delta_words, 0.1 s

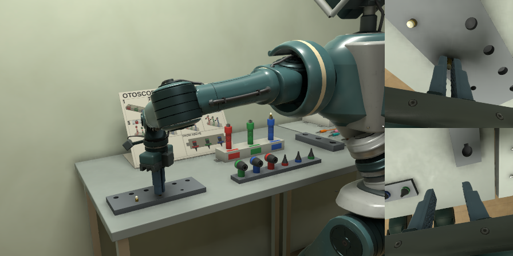R 505 295 1283, 1 100 0, 89 -1 45, 40. L -115 413 933, 0 100 0, 43 0 90, 8. Base. Camera 1248, -1 24 97, 100 5 0

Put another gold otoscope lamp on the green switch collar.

R right 0 L right 15 up 27 away 17 tipaway 0 close 1 B500500500
